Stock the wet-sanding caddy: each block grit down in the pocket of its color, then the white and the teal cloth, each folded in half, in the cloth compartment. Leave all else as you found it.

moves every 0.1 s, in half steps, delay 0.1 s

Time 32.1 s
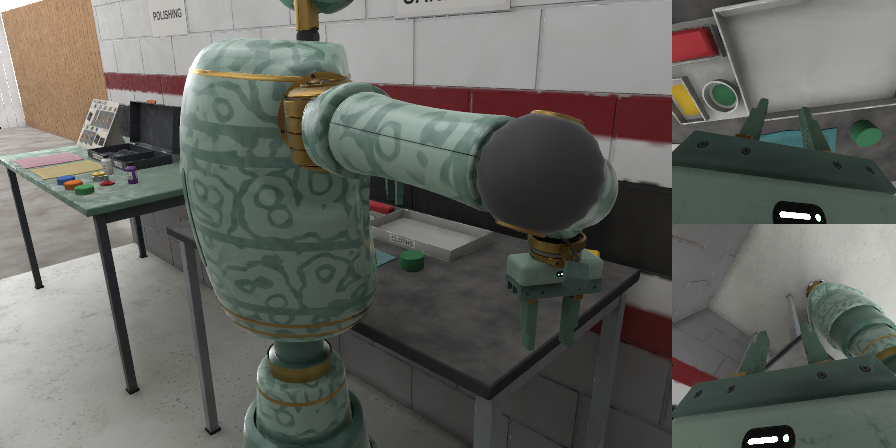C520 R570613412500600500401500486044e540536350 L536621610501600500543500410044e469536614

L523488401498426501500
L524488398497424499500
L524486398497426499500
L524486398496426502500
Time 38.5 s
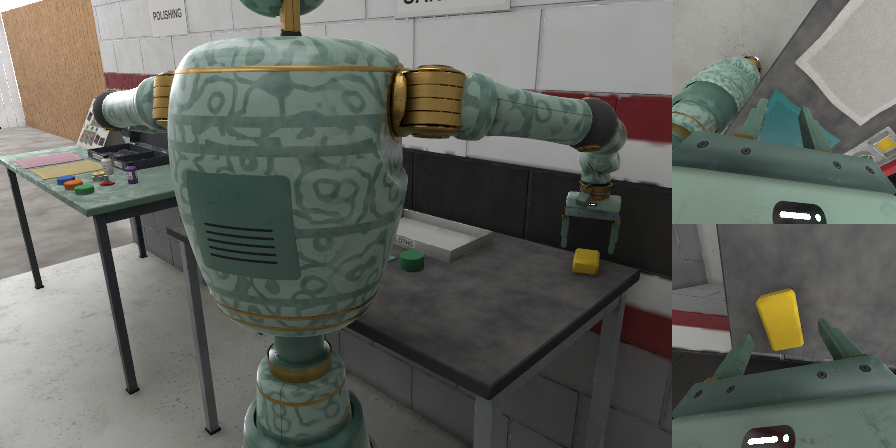C520 R644634546499600500410499544090e610550489 L438614579500600500537500593044e369543562

hold
hold
R501510497
R500522496
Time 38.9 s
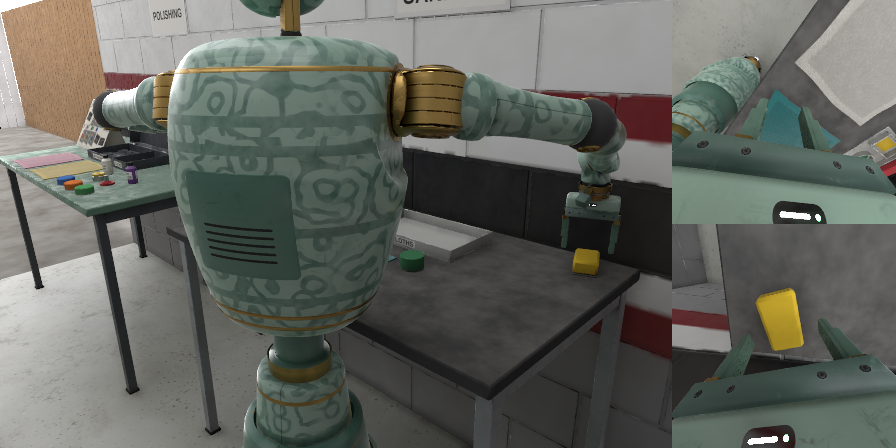C520 R645634546500600500410500544090e610550489 L438614579500600500537500593044e369543562

R499532494
R500534496
R498526496
R499514498
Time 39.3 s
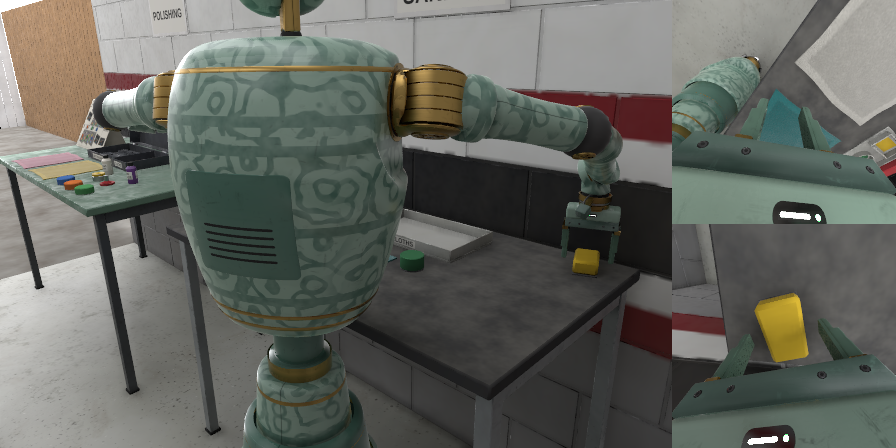C520 R645641545500600500410500544090e609553490 L438614579500600500537500593044e369543562

hold
hold
hold
R500498500500500500460
R500498500500500500460
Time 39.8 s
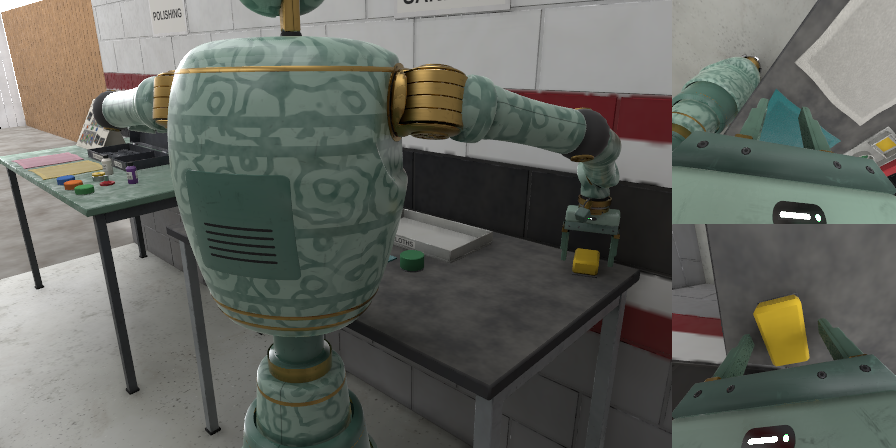C520 R645642545500600500410500544090e609555491 L438614579500600500537500593044e369543562

R500498500500500500469
hold
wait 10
R498498501
hold
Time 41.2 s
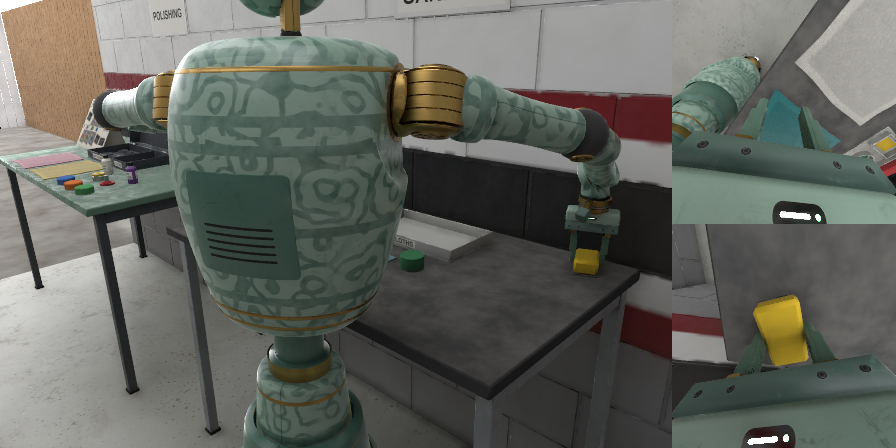C520 R645642545500600500410500544052e609555491 L438614579500600500537500593044e369543562

hold
hold
R499482498
R499464498
R500444500
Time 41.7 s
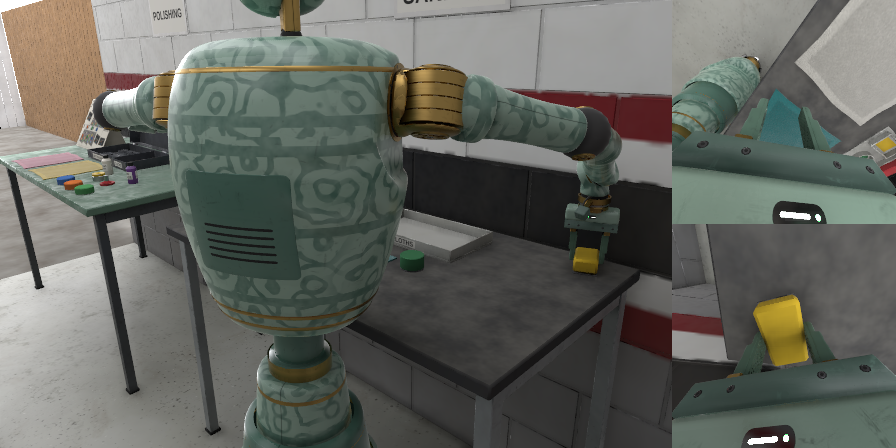C520 R645640545500600500410500543052e609554491 L438614579500600500537500593044e369543562

R500434500
R501438497
R499454498
R499476498
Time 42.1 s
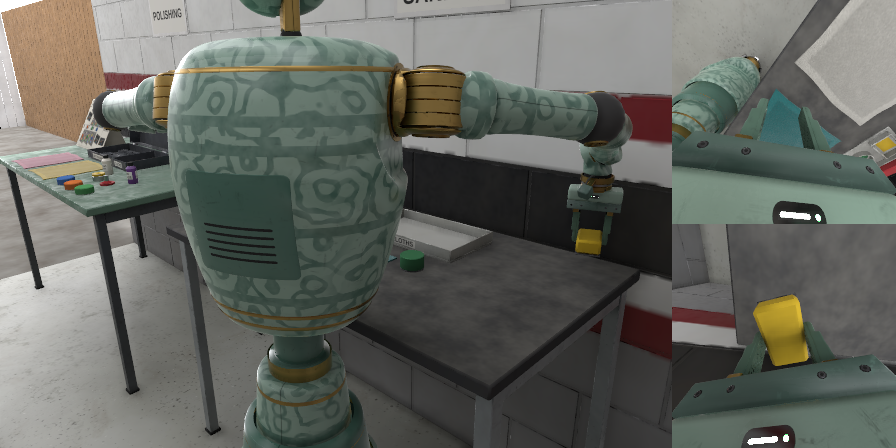C520 R645628545500600500410500544052e612547486 L438614579500600500537500593044e369543562

R500490500
hold
hold
hold
B501504499
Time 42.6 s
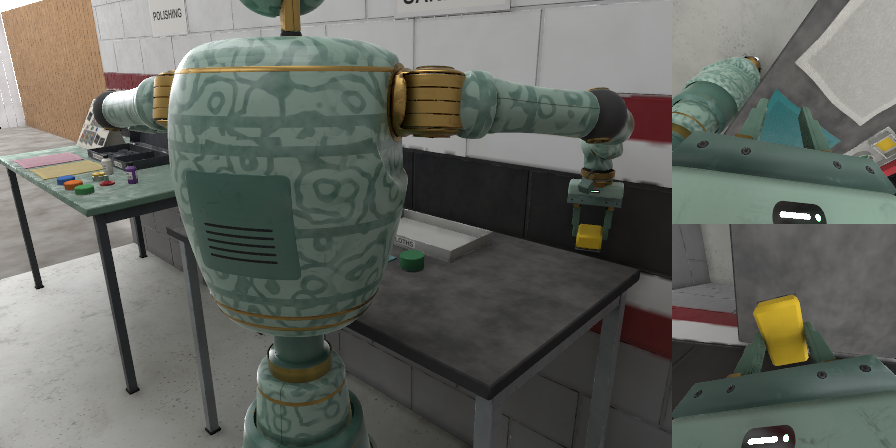C520 R645626545500600500410500544052e612545486 L438614579500600500537500593044e369543562

B502511495
B504520490
B506528486
B509535483
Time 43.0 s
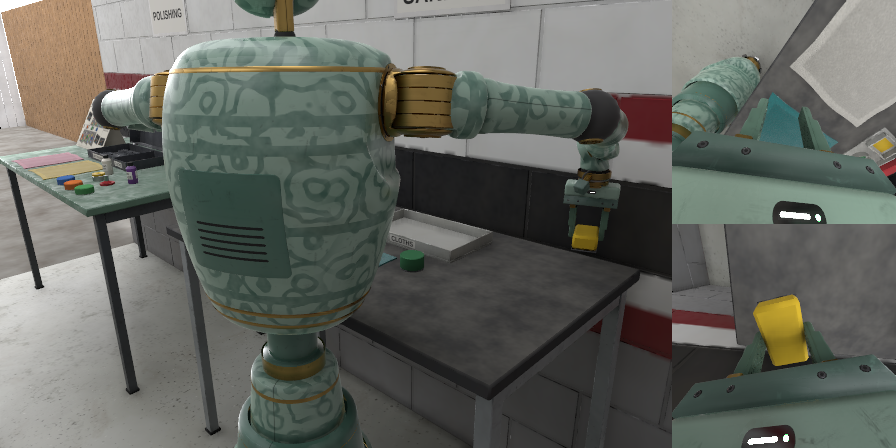C520 R641626545500600500411500545052e609545486 L435614582500600500538500592044e366543565

B511542479
B512549476
B513556473
B514561470
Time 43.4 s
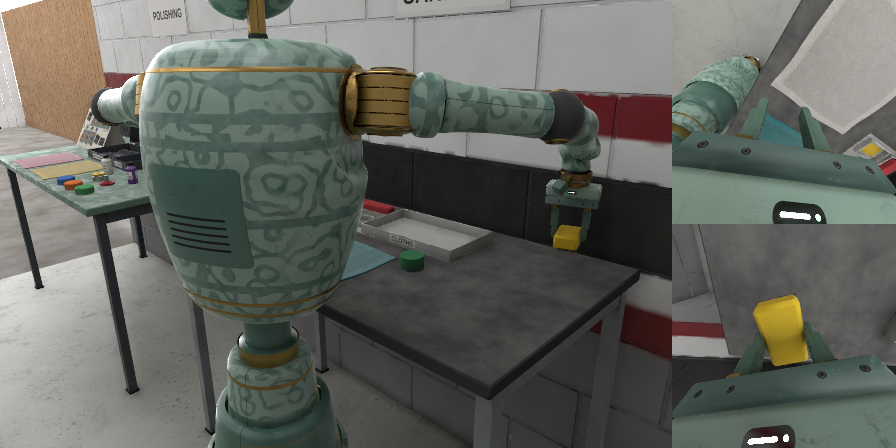C520 R630626545500600500414499551052e595545488 L427614596500600500544500590044e358543582

B516564468
B517568466
R500500500 B518570465
B518572464
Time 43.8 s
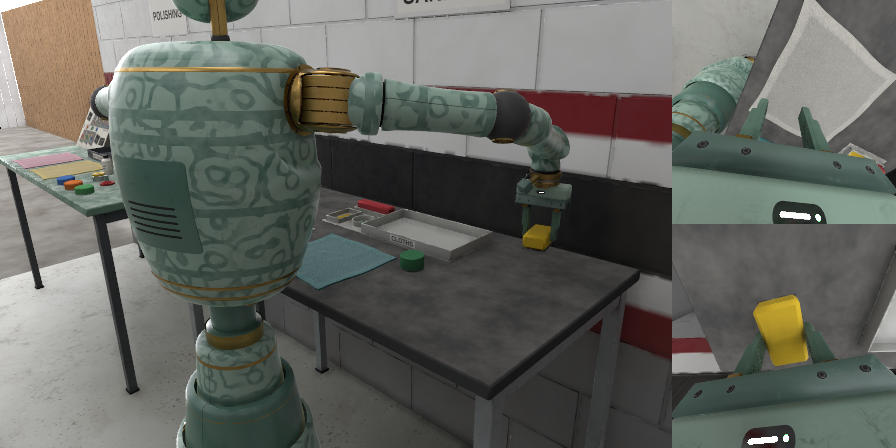C520 R614626547500600500419500559052e574545494 L416614616500600500552500585044e346543608

B518572464
B518573464
B518570466
B517569466
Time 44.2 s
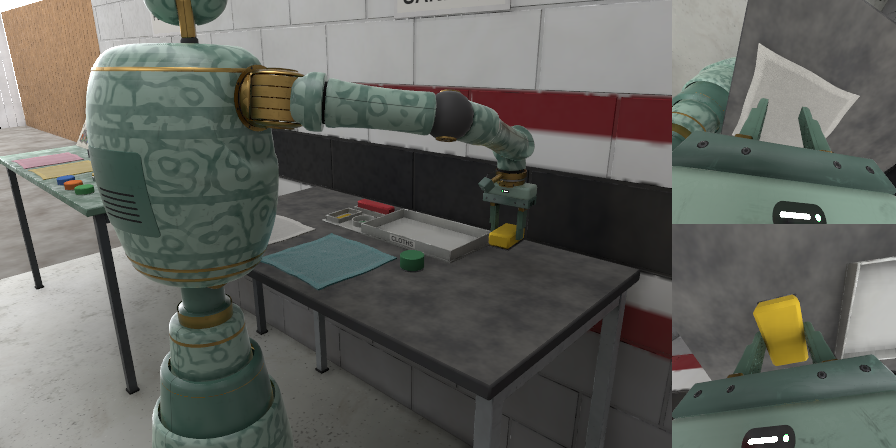C520 R595626551500600500425500567052e551545502 L406614640500600500561500579044e336543639

B516565467
B515561470
B514556473
B512551475
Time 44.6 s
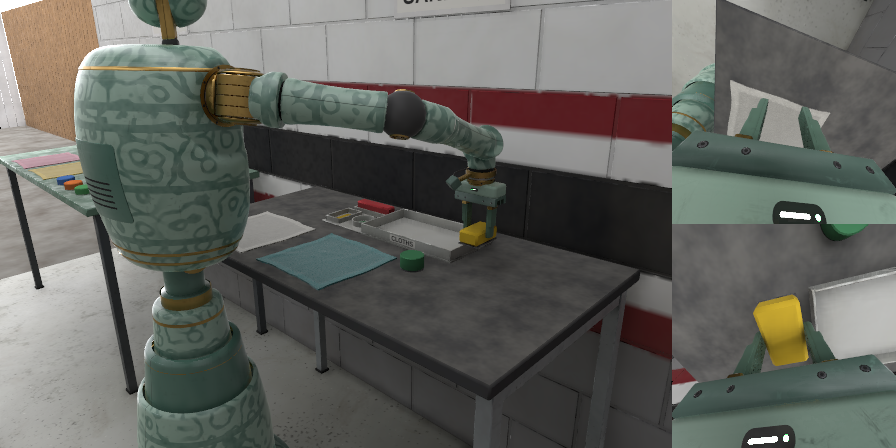C520 R580626556500600500432500573052e531545511 L399614662500600500568500574044e329543668

B510544478
B509536482
B507529486
B505521490
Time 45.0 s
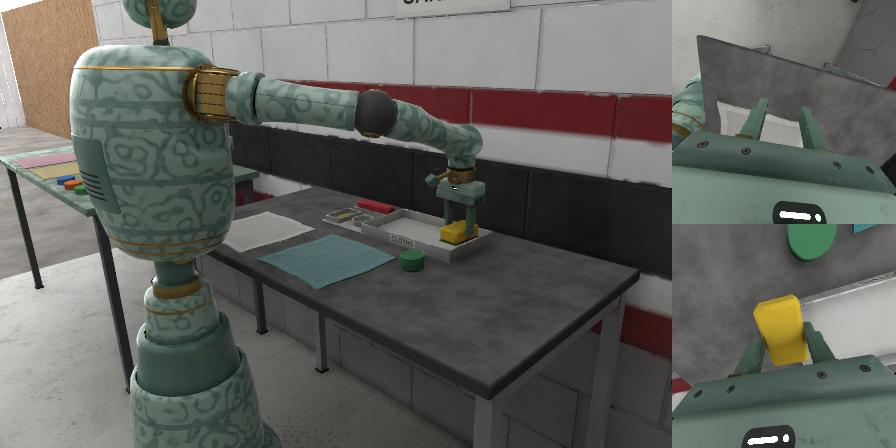C520 R570626560500600500436500577052e517545519 L396614677500600500572500569044e326543688

B503513494
hold
hold
hold
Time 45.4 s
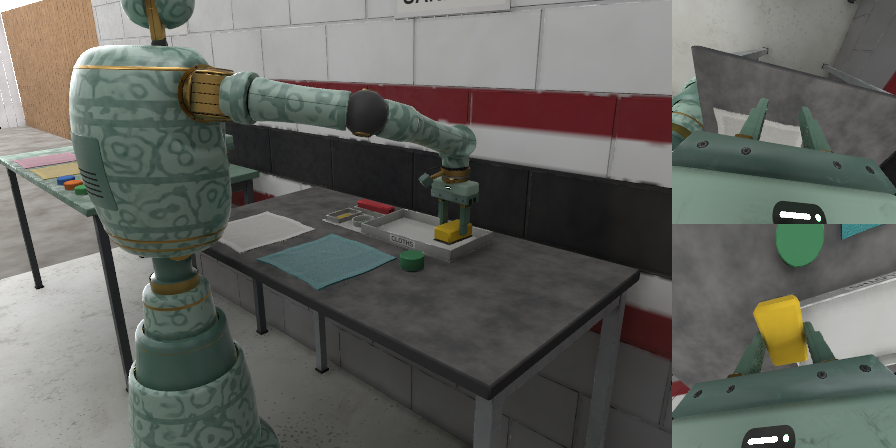C520 R567626562500600500437500578052e513545522 L395614681500600500573500568044e326543695

hold
hold
R487498514500484500500
R472498531500468500500
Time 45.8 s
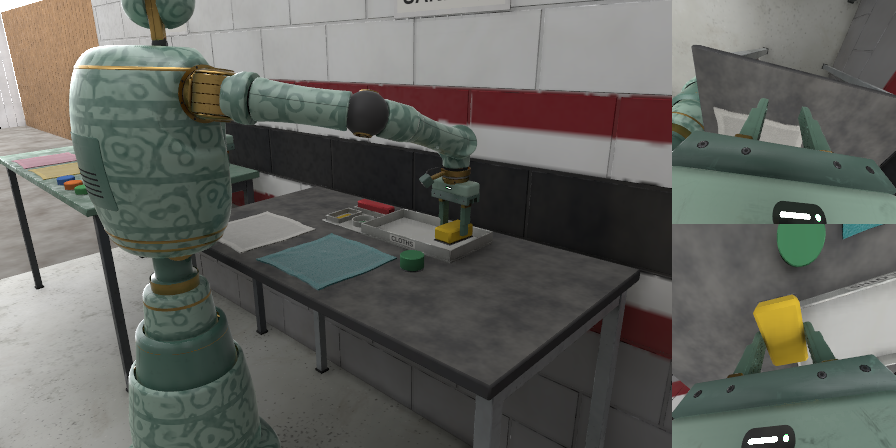C520 R567626562500600500437500578052e513545522 L395614681500600500573500568044e326543695

R457498553499448498500
R448498566499436498500
R442500573500430500500
R441500571498430501500
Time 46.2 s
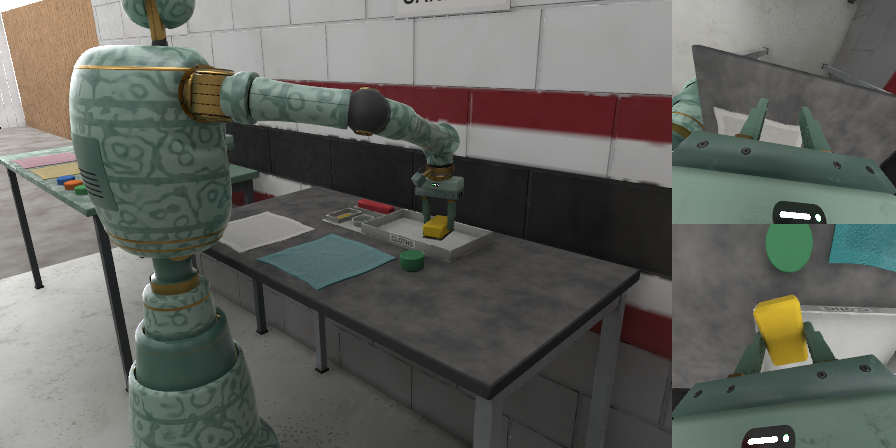C520 R558626573501600500412501548052e514545523 L395614681500600500573500568044e326543695

R440500573500430500500
R440498573500430500500
R441498571500430500500
R441498571500428500500
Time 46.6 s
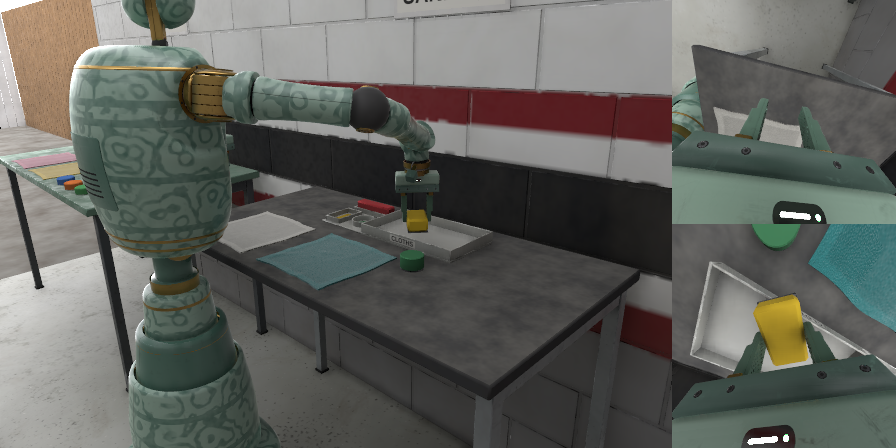C520 R546627588501600500400501499052e514544529 L395614681500600500573500568044e326543695

R441500571501430502500
R442500573500430500500
R442500573500430500500
R442498573500428500500e495492561
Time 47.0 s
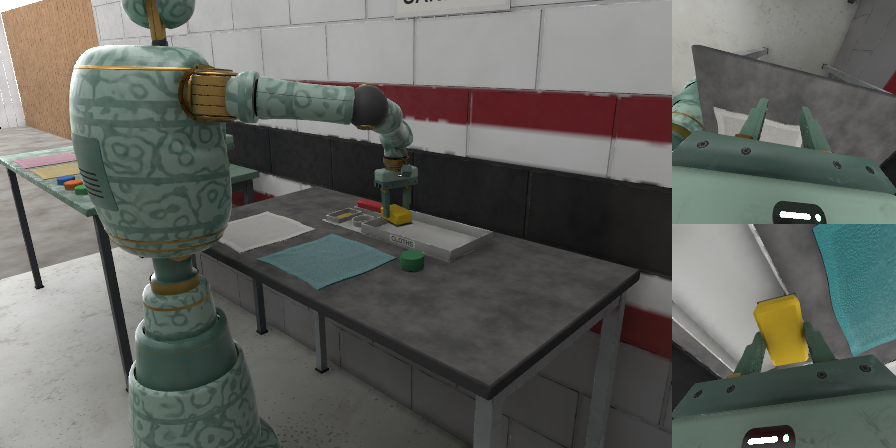C520 R534627603500600500414500450052e514544538 L395614681500600500573500568044e326543695

R441498571500430500500e492492564
R442498573502430499500
R442498573502430499500
R440500573500428500500
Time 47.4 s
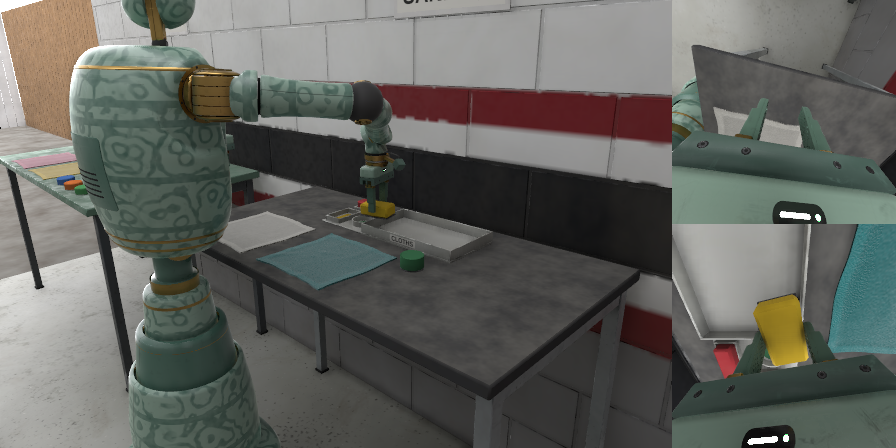C520 R522627618500600500449500414052e513543551 L395614681500600500573500568044e326543695

R441500571500430500500
R441500571500430500500
R439498572500428500500
R439498572500428500500
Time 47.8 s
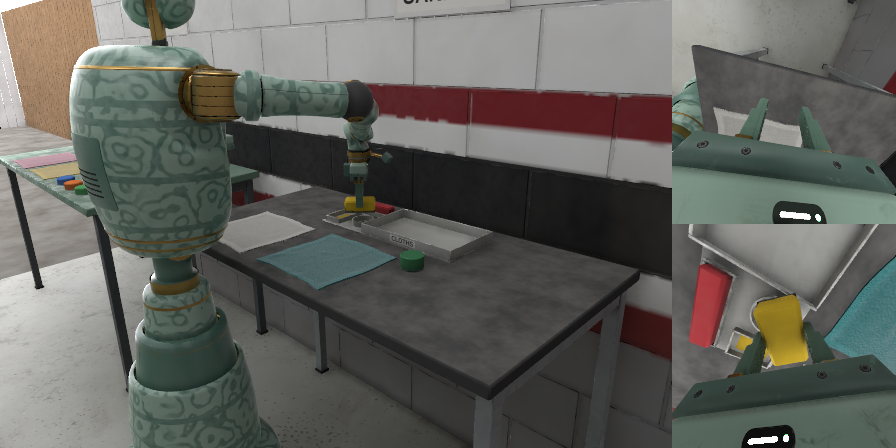C520 R510628633500600499498499400052e508544566 L395614681500600500573500568044e326543695

R441500571502430499500
R443500570502430499500
R444500567502430499500
R447500564500436500500
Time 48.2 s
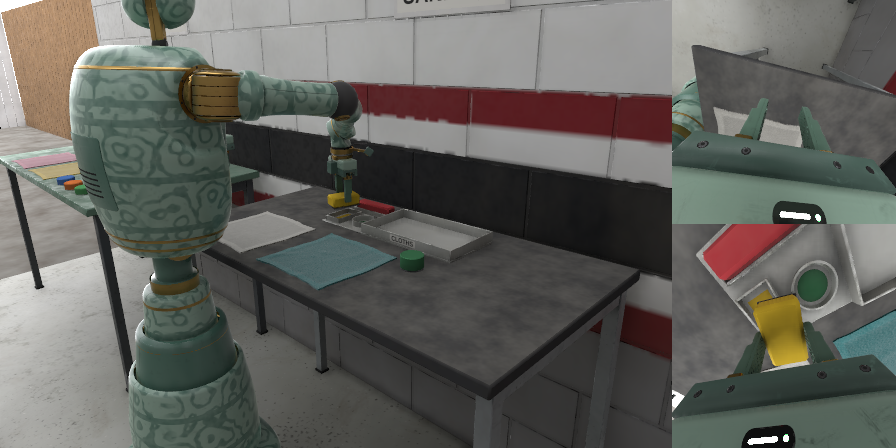C520 R498628648500600500547500412052e499545580 L395614681500600500573500568044e326543695

R451502558500458500500
R457502551
R465502541
R474500531
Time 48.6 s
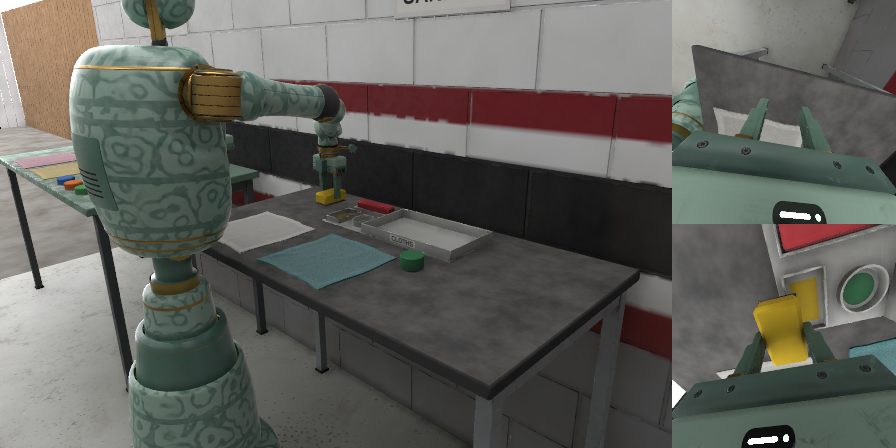C520 R489629660500600499568499426052e488547592 L395614681500600500573500568044e326543695

R486500517
hold
R500498500
hold
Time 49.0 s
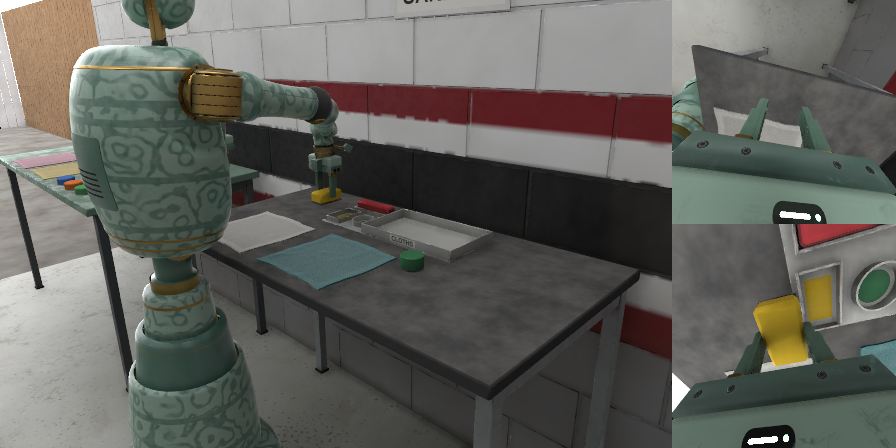C520 R486629663500600500567499426052e483549596 L395614681500600500573500568044e326543695

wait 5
R501498497
hold
R501498497
hold
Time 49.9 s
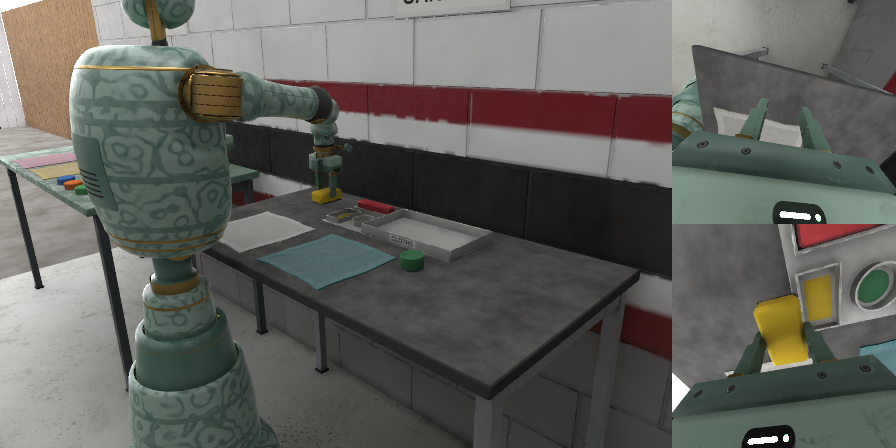C520 R486629663500600500567500426052e483548596 L395614681500600500573500568044e326543695

hold
R509500492502498499500
R522502484505498496500
R536502476506498493500
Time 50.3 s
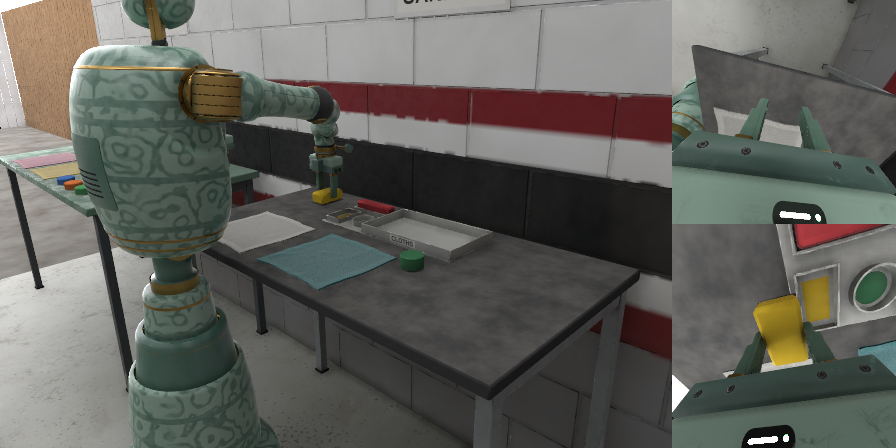C520 R488629662501600501568500427052e484548595 L395614681500600500573500568044e326543695

R542502471508500492500
R548502469508500492500
R544504470508498492500
R530514479506498493500
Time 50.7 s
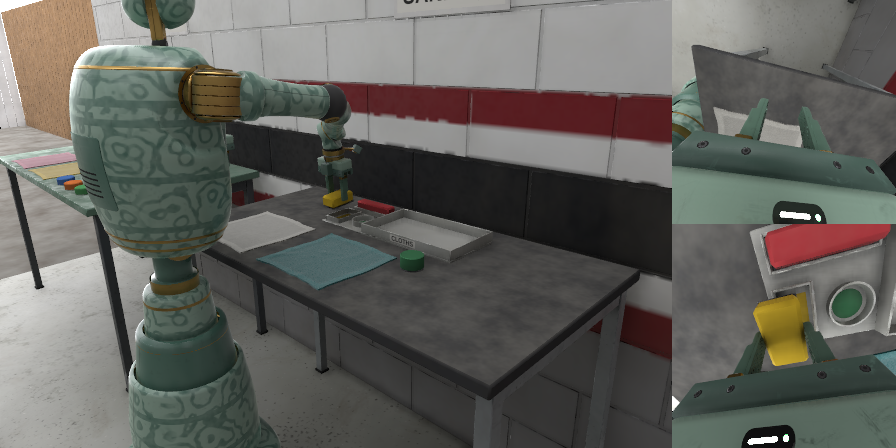C520 R496630656506600506568500427052e492547588 L395614681500600500573500568044e326543695

R514524487507500495500
R505528491505500496500
R503524492
R501518491
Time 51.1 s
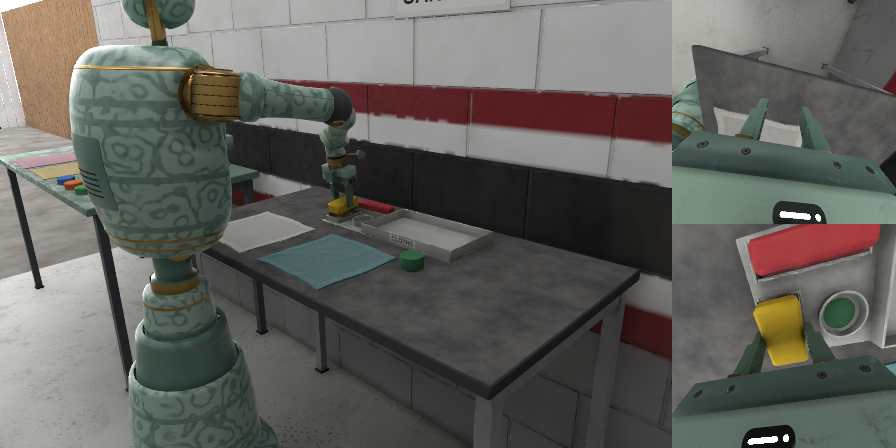C520 R500635654510599510569500427052e496549584 L395614681500600500573500568044e326543695

R497512493498500501500
R497512497493500505500
R498514501489500511500
R502516504488500514500
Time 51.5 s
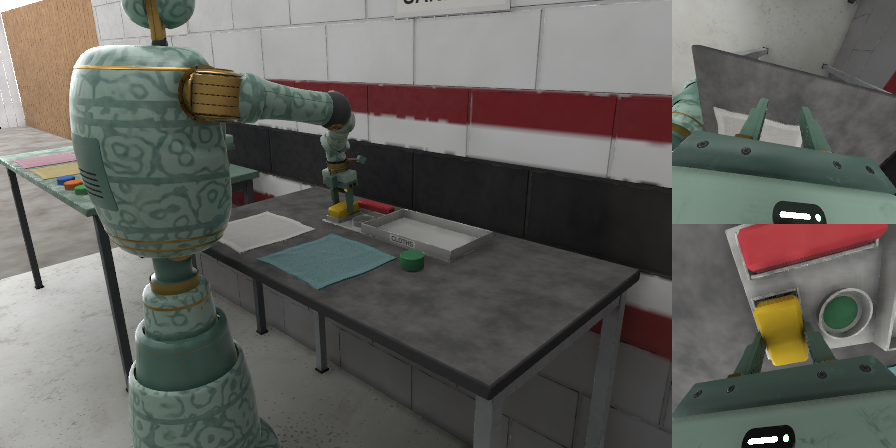C520 R499639653507600507569500427052e495551584 L395614681500600500573500568044e326543695

R502516506488500514500
hold
hold
hold
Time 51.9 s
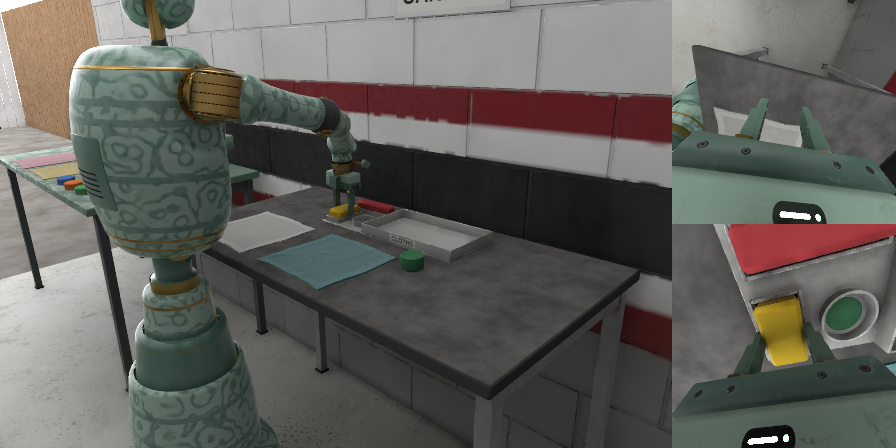C520 R500641653500600499569499427052e489555589 L395614681500600500573500568044e326543695

hold
R501504502502500499516
hold
hold
R500500500
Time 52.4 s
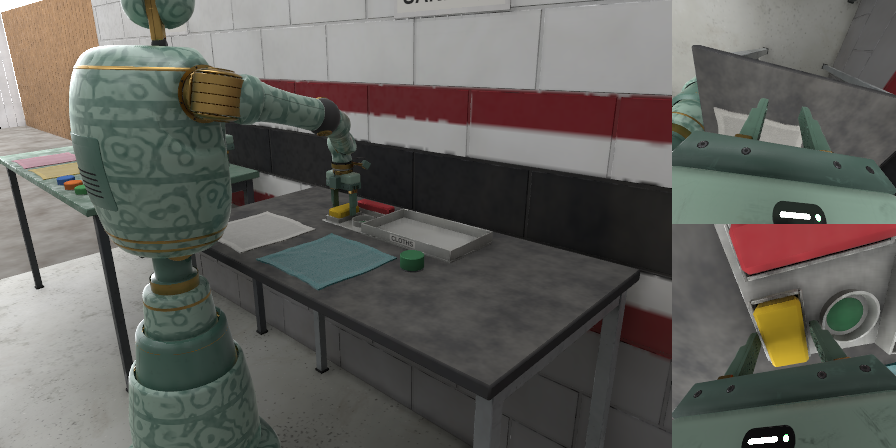C520 R500641654500600499569499427068e488555590 L395614681500600500573500568044e326543695

R499490498
R499474498
R501452497
R504436490
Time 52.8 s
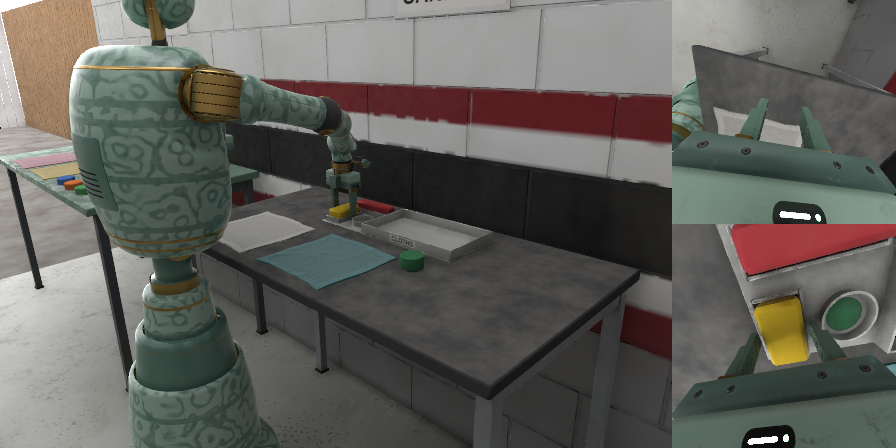C520 R500639653500600500569500427068e490554589 L395614681500600500573500568044e326543695

R513440470500508500527
R526458443500520500500
R535480420498532501500
R540492405499536503500
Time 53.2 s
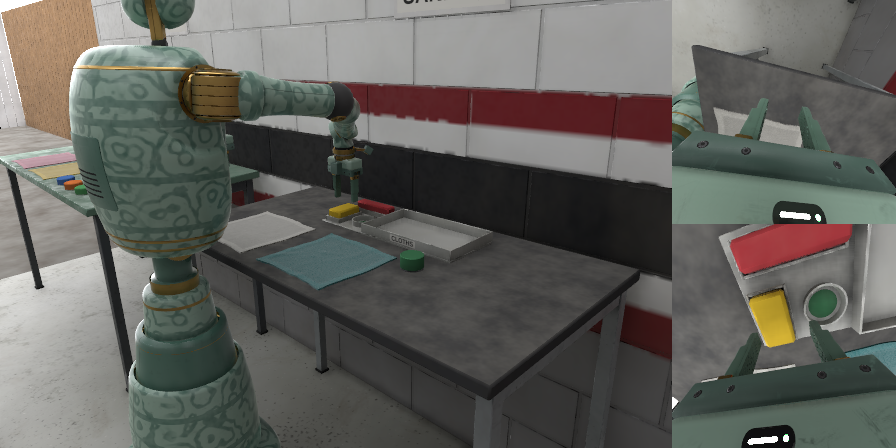C520 R502628648501600500564500423068e499545581 L395614681500600500573500568044e326543695

R543498397501536502500
R544500399500536500500
R544500399498536501500
R542500400498536501500
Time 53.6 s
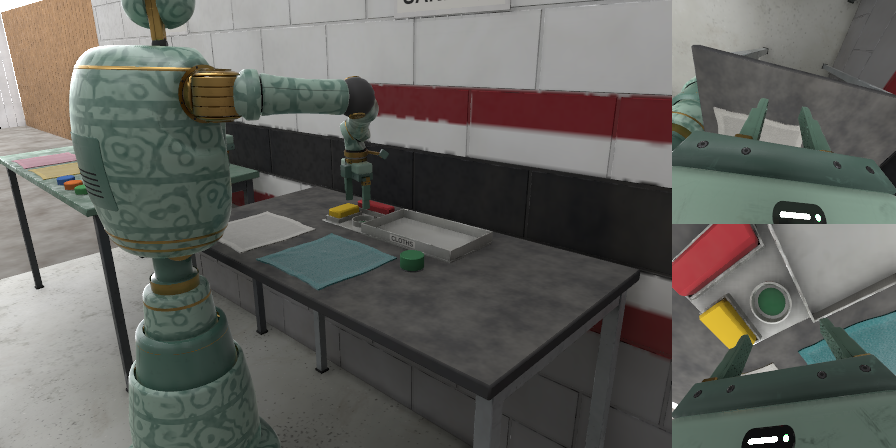C520 R511627628500600501542501409095e510541562 L395614681500600500573500568044e326543695

R543500397498536501500
R544500399498536501500
R544500399500536500500e509488409
R544500399500536500500
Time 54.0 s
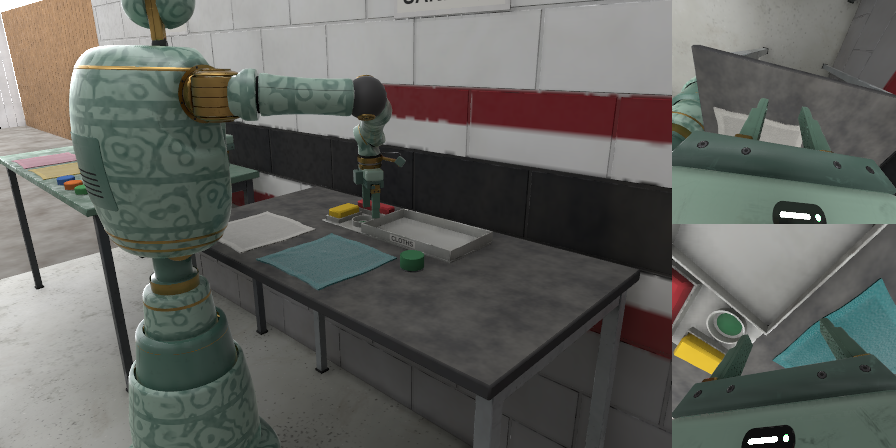C520 R520627607500600500517500402095e514540543 L395614681500600500573500568044e326543695

R542500400500534500500
R542500400498534501500
R542500400498536501500
R544500399498536501500
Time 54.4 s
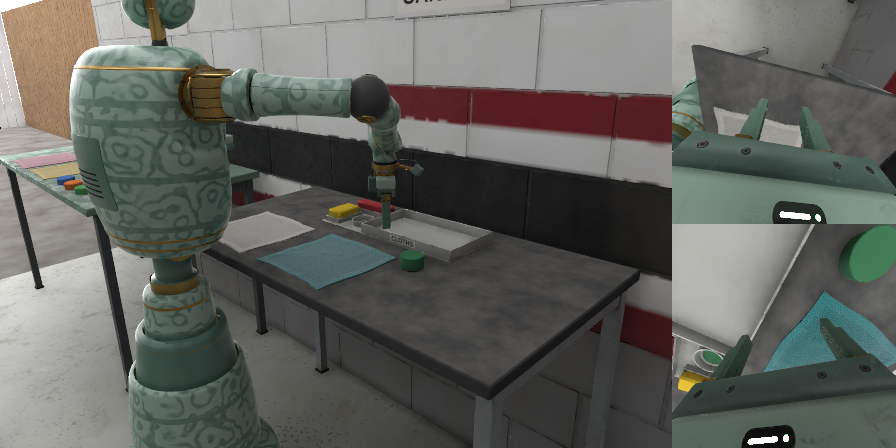C520 R529627586500600501492501400095e514538524 L395614681500600500573500568044e326544695

R540504405500532500500
R534510416499524498500
R527516432499514498500
R526522443498506501500
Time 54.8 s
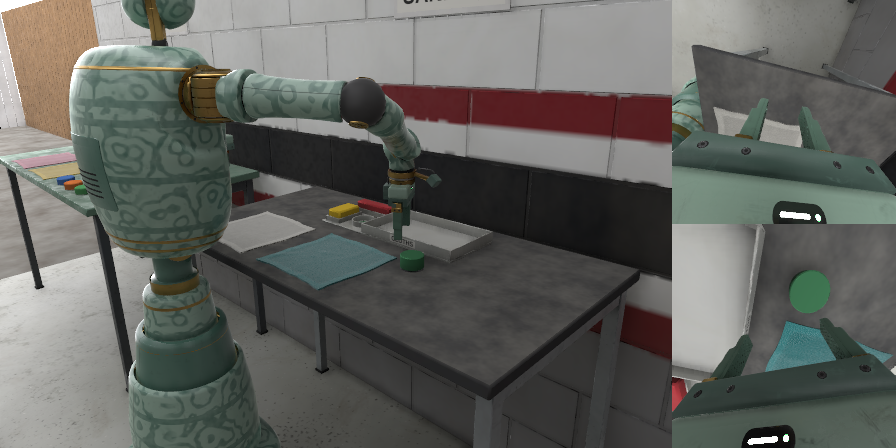C520 R537628567500600501470501405095e511539509 L395614681500600500573500568044e326544695

R522524454
R515522463
R510514476
hold
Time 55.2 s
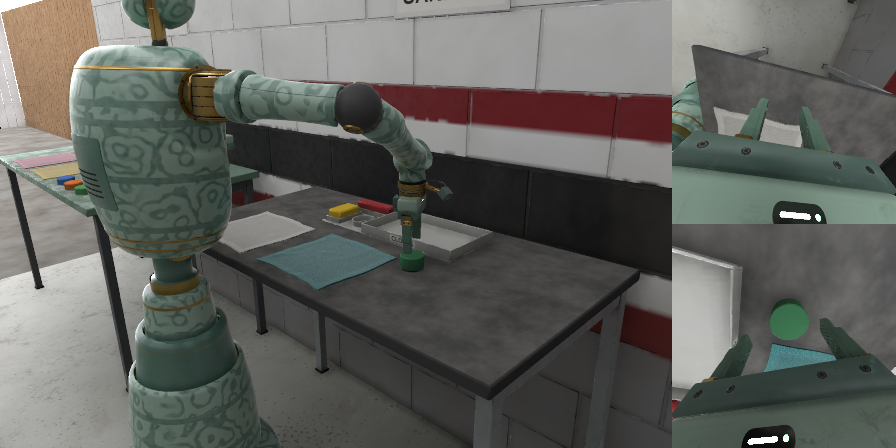C520 R541633556500600500467500406095e509540505 L395614681500600500573500568044e326544695

hold
hold
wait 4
R498500501
hold
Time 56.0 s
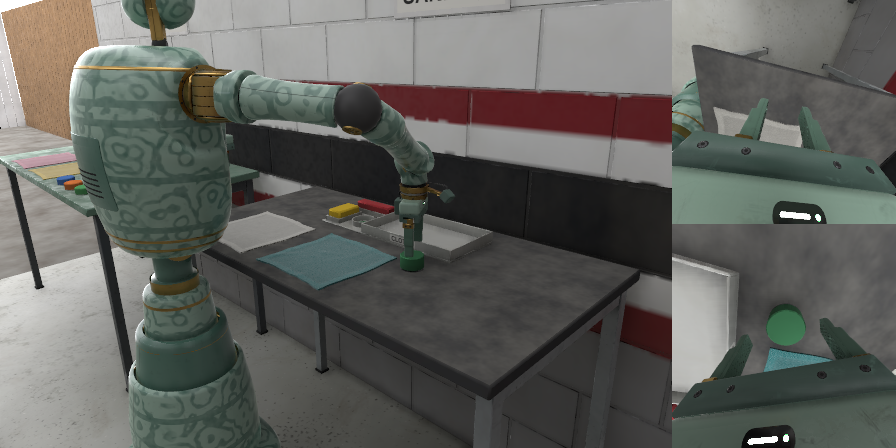C520 R542634555500600500467500406095e509541504 L395614681500600500573500568044e326544695

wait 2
R497510499
R496520500
R496530500e502506510
R495534498e503506512
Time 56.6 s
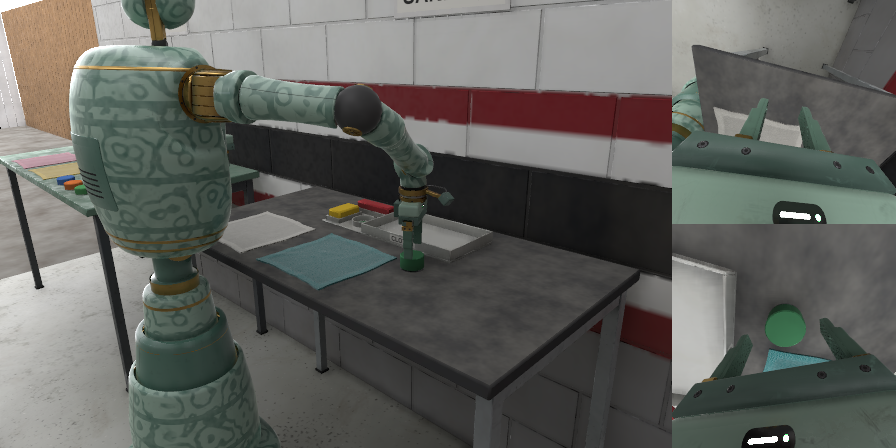C520 R541636555500600500467500406095e509542505 L395614681500600500573500568044e326544695

R497526497
R497514499
hold
hold
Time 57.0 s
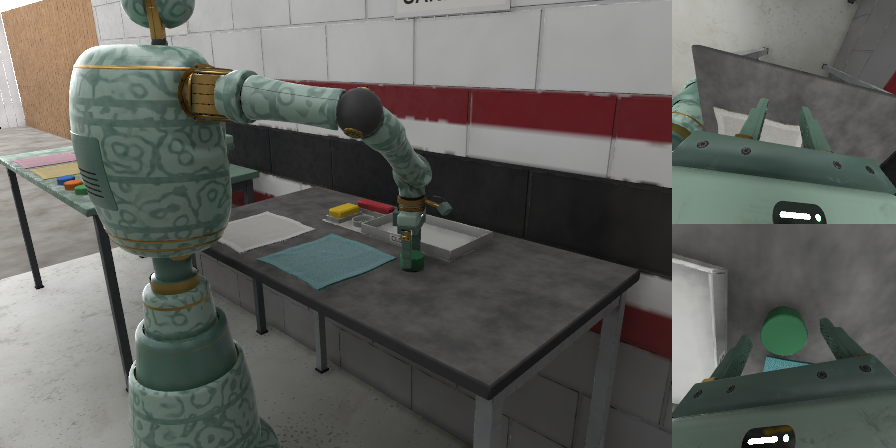C520 R540641555500600500467499406095e510543507 L395614681500600500573500568044e326543695

R502498499502500499460
R502498499502500499460
R499500498500500500475
hold
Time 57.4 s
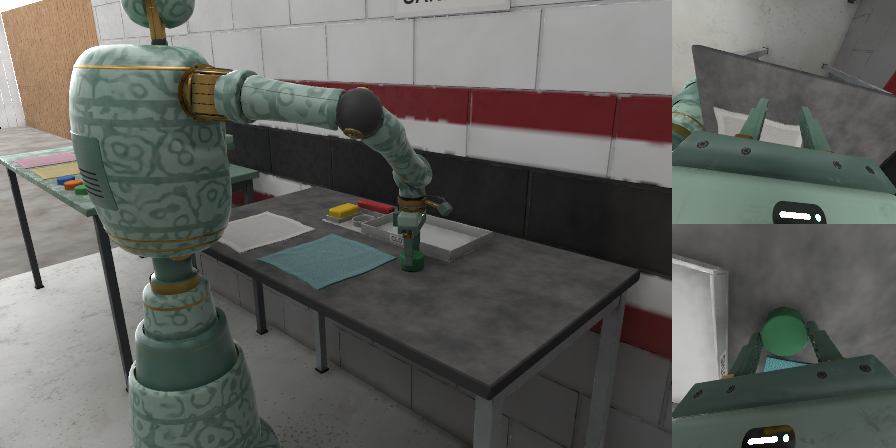C520 R541641555500600500467500406058e509543507 L395614681500600500573500568044e326543695

hold
hold
R498482501
R498462501
R499440503
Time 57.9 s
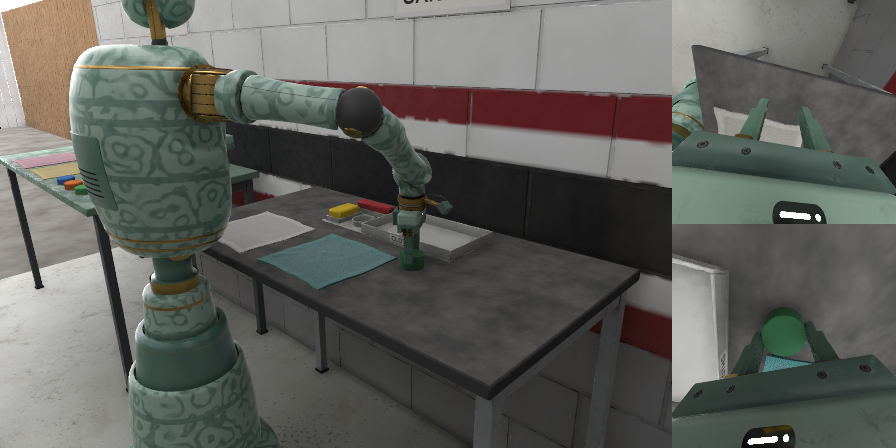C520 R541639555500600500467500406057e509543506 L396614681500600500573500568044e326543695

R497432508
R489442540500502500500
R479462572500504500500
R471484595500506500500
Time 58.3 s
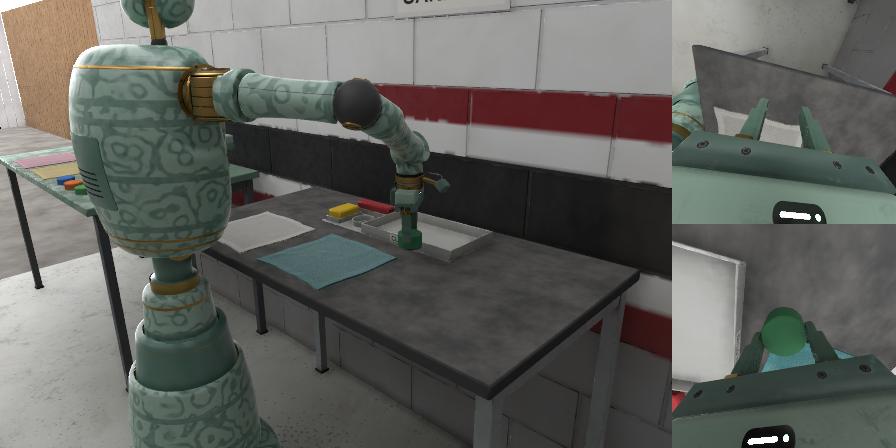C520 R539627560500600500466500406057e509538504 L395614681500600500573500568044e326543695

R468496603500506500500e526498580
R466502604500504500500e523500584
R467500605500504500500
R466500604500506500500
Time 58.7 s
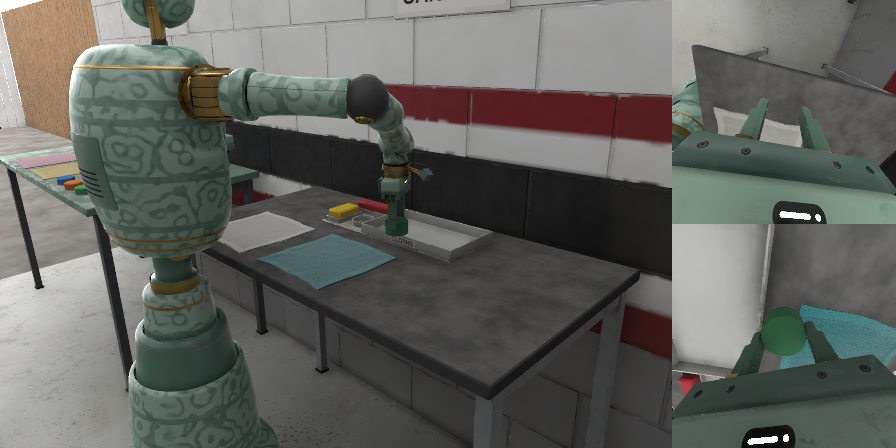C520 R533627581500600500463500407057e513538519 L395614681500600500573500568044e326543695

R467498605502506499500
R466502604502506499500
R467500605
R467500605500504500500
